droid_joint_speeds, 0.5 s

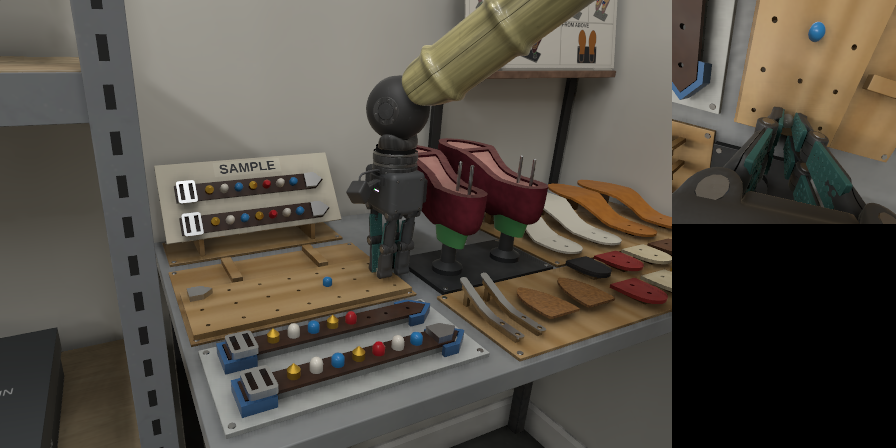R joints 123 17 28 86 -43 -51 125, 847 -163 18, 0 0 -100, 100 -4 0, 12. Torso joints 524. Camera 291 218 325, 83 -43 -35, -45 -89 2

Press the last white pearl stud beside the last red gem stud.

[0.06, -0.01, 0.00, 0.05, 0.02, -0.02, 0.01, 1.00, 0.000]
